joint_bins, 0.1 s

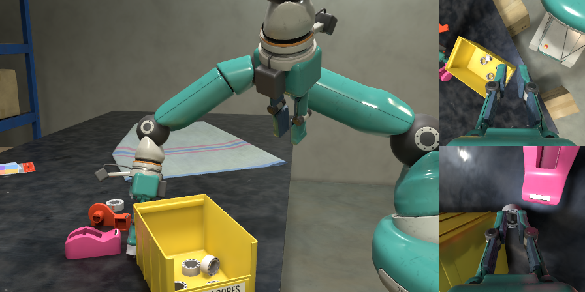R joints 32 48 68 10 50 -31, 592 -435 40, 29 30 -91, -11 -93 -35, 15. L joints -31 42 62 15 90 55, 441 -98 323, -34 -42 -84, -42 87 -26, 16. Torso joints 528. Camera 791 421 444, -41 -88 -23, -91 42 0

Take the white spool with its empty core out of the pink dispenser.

128 128 128 128 128 128 0 128 128 128 128 128 128 43 128
